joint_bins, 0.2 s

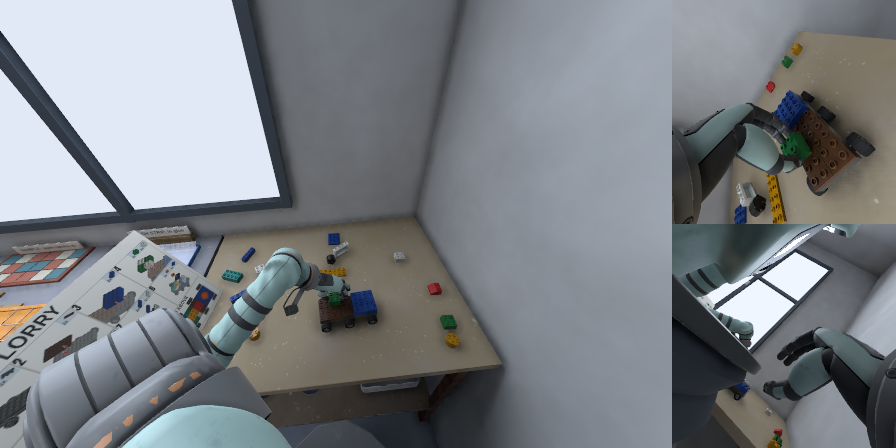R joints -33 33 -11 136 136 -58 -81, 197 -102 157, 29 82 -50, 17 47 87, 35, tips 13 16 104, 18 63 106, 4 64 105. L joints -8 27 12 128 76 -94 -8, 358 315 71, 16 11 -98, -75 66 -5, 26, tips 12 -19 105, 20 -58 105, 5 -58 104. Torso joints 283. Base. Head 40 35. Camera 102 57 623, 58 53 -63, 64 -77 -5

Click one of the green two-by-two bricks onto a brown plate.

128 128 128 128 128 128 128 110 128 128 128 128 128 128 128 128 128 126 124 126 132 117 130 128 37 128 128 128 128 128 128 128 128 128 128 128 128 128 128 128
